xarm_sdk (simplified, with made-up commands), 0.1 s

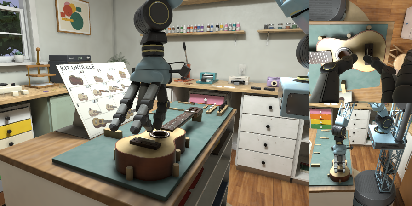R 463 413 125, -8 11 -99, 7 99 10, 15, tips 0 -20 176, 30 122 159, 0 18 178, -30 122 159. Base. Camera 197 908 307, 46 -86 -22, -88 -47 1
arm.set_servo_cartesian([463.1, 412.8, 124.9, 174.1, -4.8, 176.6])
arm.set_gripper_position(82)
arm.move_thumb(0.0, -20.1, 175.6)
arm.move_index(30.3, 122.5, 159.1)
arm.move_middle(0.0, 17.8, 177.5)
arm.move_ring(-30.3, 122.3, 159.1)
base.move(0.0, 0.0, 0.0)

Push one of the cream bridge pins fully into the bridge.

arm.set_servo_cartesian([462.1, 349.0, 130.2, 174.3, -4.3, 168.6])
arm.set_gripper_position(83)
arm.move_thumb(0.0, -20.7, 175.6)
arm.move_index(30.3, 124.4, 157.0)
arm.move_middle(0.0, 18.1, 177.5)
arm.move_ring(-30.3, 125.4, 156.2)
